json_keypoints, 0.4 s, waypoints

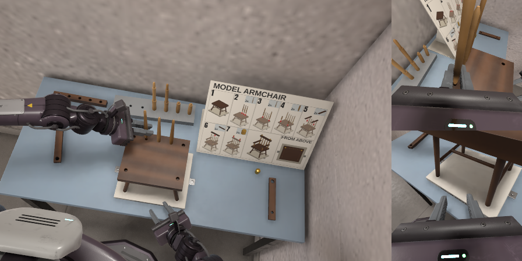R 331 -64 72, 47 67 -58, 82 -57 0, 40. L 507 61 234, 47 -67 -57, -82 -58 0, 12. Base. Camera 99 -167 1191, 44 9 -89, 39 -91 10
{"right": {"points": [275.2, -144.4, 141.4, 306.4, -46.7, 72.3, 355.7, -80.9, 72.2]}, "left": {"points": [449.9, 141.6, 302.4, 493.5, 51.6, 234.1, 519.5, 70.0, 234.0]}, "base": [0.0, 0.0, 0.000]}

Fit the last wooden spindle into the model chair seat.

{"right": {"points": [275.2, -144.5, 141.5, 306.4, -46.8, 72.4, 355.7, -81.0, 72.3]}, "left": {"points": [448.8, 141.3, 296.6, 497.5, 55.2, 227.9, 513.9, 66.8, 227.9]}, "base": [0.0, -0.1, 0.000]}
